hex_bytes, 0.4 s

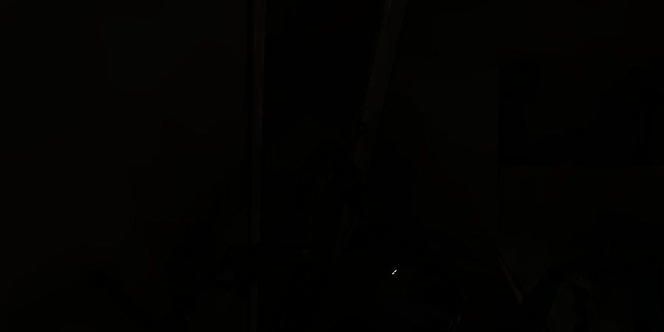R -84 922 622, -75 66 7, -47 -61 64, 10, tips 0 1 146, 17 9 108, -16 9 108. L -164 678 445, -51 7 86, 81 -30 51, 142, tips 0 82 147, 71 -41 147, -71 -41 147. Camera 2131, 0 68 74, 100 0 0

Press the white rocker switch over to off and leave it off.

75A6F28C4800800800ED38007EE8108008008008008008008008037FC800800800000800800800800800800800800800
